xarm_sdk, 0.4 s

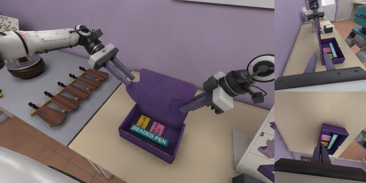R 488 -31 171, 2 50 -87, -100 5 1, 6. L 522 213 211, -10 -81 -57, -99 12 0, 30. Base. Camera 145 29 567, 65 25 -71, 36 -93 0
right.set_servo_cartesian([487.9, -31.0, 171.2, 179.6, 30.1, -93.2])
right.set_gripper_position(42)
left.set_servo_cartesian([522.1, 212.9, 211.1, -179.9, -55.0, -96.8])
left.set_gripper_position(197)
base.move(0.0, 0.0, 0.0)

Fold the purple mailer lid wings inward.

right.set_servo_cartesian([488.5, -30.6, 171.3, 179.7, 30.1, -93.1])
right.set_gripper_position(0)
left.set_servo_cartesian([571.3, 238.0, 198.2, -179.9, -55.0, -97.3])
left.set_gripper_position(396)
base.move(-0.1, 0.0, 0.0)
